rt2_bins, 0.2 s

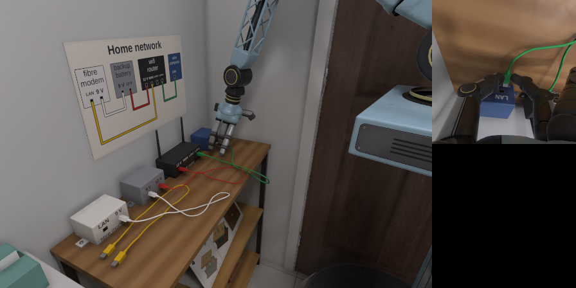R 702 23 47, 20 8 -98, -42 91 -1, 10, tips 0 -11 177, 30 125 157, 0 23 179, -30 68 181. Camera 54 731 483, 63 -65 -43, -72 -69 -2

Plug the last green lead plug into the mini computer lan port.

0 129 128 128 131 129 129 255 128 128 128 128 128 128 128 128 128 128 128 128
